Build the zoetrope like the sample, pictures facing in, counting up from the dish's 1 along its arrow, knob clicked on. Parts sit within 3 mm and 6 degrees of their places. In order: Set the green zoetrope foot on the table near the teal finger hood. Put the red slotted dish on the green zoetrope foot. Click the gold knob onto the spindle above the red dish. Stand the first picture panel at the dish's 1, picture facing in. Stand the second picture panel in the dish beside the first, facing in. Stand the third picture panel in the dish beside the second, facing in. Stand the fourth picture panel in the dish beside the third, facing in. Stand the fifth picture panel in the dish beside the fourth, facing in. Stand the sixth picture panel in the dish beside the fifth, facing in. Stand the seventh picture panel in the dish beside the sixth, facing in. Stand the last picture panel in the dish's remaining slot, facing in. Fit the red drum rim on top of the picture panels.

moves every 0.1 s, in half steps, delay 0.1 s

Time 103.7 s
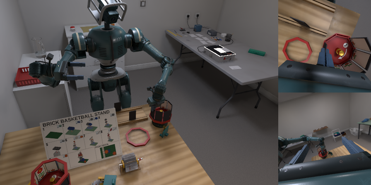C535 R435619464599507515515505401110e368662512 L530722514489597522590501543003e555660575

hold
hold
hold
hold
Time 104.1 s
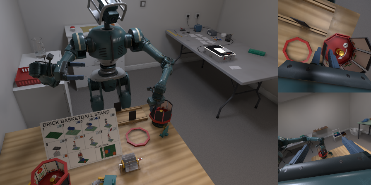C535 R435619464599507515515505401110e368662512 L530722514489597522590501543024e555660575

L500496500
L500472500
L498446501500496500500
L487430502500484500500
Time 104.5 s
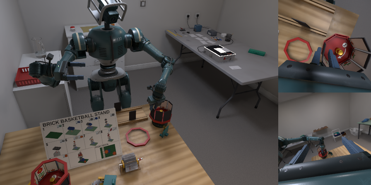C535 R435619464599507515515505401110e368662512 L530716514489597522590501544024e556658575

L473432504500470500500
L460454506500456500500
L451484510500444500500
L445506509503438500500
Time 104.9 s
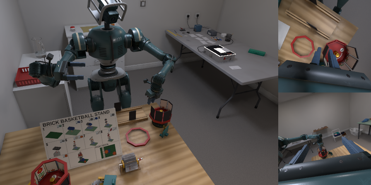C535 R435619464599507516515505401110e368662512 L522706516483597517573501569024e558656577

L445512509503438500500
L447514508500438500500
L447516508500438500500
L447516508501438502500
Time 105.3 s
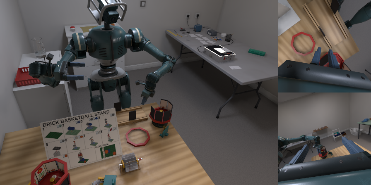C535 R435619464599507516515505401110e368662512 L512709517478597509540501592024e558660579

L447516508501438502500
L449520507500438500500
L449526507500440500500
L453540506501444502500
